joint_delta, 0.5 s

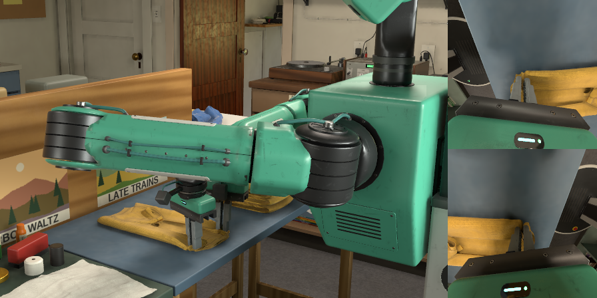R joints 80 31 -93 117 -100 82 161, 461 -54 17, -1 8 -100, -96 -27 -1, 6. L joints 96 30 -110 118 86 -67 -17, 460 62 17, 1 -9 -100, 96 -27 3, 6. Torso joints 496. Base. Camera -310 1120 579, 53 -81 -25, -84 -55 1

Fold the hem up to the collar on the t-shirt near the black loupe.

R508502508503506506502501 L508505509501512493496501 B500500500
